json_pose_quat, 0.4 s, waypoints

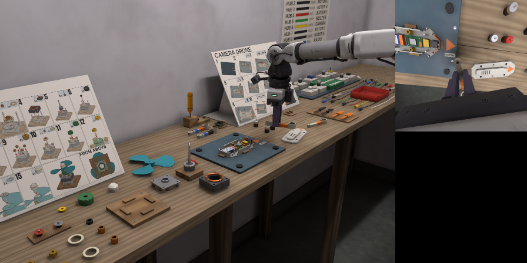R 554 362 80, -1 -1 -100, 34 -94 1, 11. Base. Camera -83 1383 504, 65 -67 -36, -71 -70 0
{"arm": {"position": [0.554, 0.362, 0.080], "rotation": [0.005, 0.985, 0.173, -0.005], "gripper": 0.011}, "base": [0.000, 0.000, 0.000]}

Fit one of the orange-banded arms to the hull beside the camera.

{"arm": {"position": [0.555, 0.432, 0.059], "rotation": [0.004, 0.942, 0.335, -0.004], "gripper": 0.008}}
